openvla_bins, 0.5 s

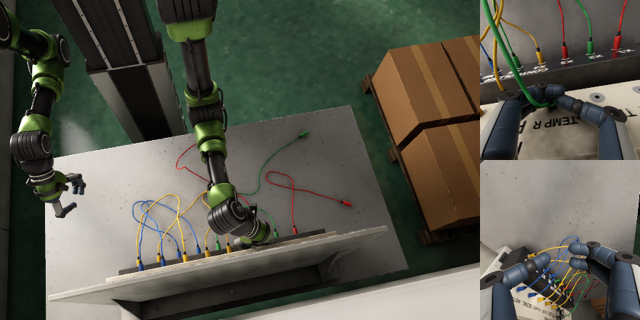R -488 119 1127, 25 41 88, 15 -91 38, 24, tips 0 -21 129, 12 20 131, -12 20 130. L 44 254 1126, 2 48 87, 100 5 -6, 0, tips 0 3 123, 12 -2 127, -12 -18 135. Base. Camera 2153, 0 -38 -93

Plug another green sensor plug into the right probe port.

128 128 128 128 128 128 49 128 128 128 128 128 128 128 128 128 127 118 130 128 128 128 0 128 127 127 128 129 128 128 128 127 128 128 128
